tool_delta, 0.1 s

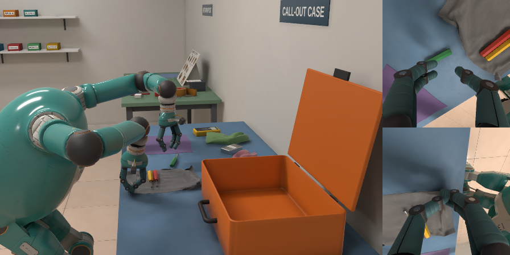R -212 594 1352, -17 97 18, -98 -14 -14, 0, tips 0 -3 145, 12 -4 144, -12 4 147. L -94 535 1622, 1 100 0, -64 0 -77, 33, tips 0 26 145, 12 -25 146, -12 -25 146. Base. Camera 1419, 0 27 96, 100 1 0

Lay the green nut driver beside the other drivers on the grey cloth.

R500500500500500500501t500524485i500487492m500478488 L500496505500500518501t500500500i500501500m500501500
